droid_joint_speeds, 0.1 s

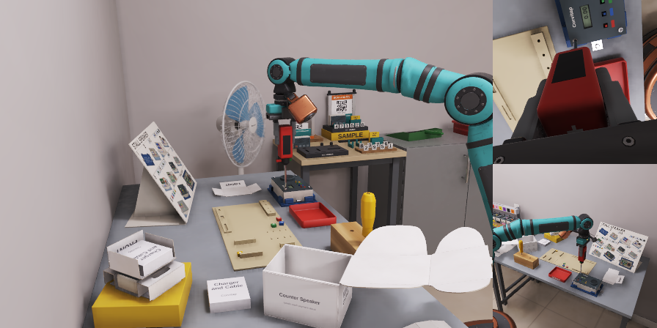R joints 51 14 73 0 92 -136, 529 -574 226, 0 0 -100, -100 7 0, 42. Camera 998 720 515, -24 -94 -26, -96 26 -4

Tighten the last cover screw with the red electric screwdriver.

[0.00, 0.00, 0.00, 0.00, 0.00, 0.00, 0.71]
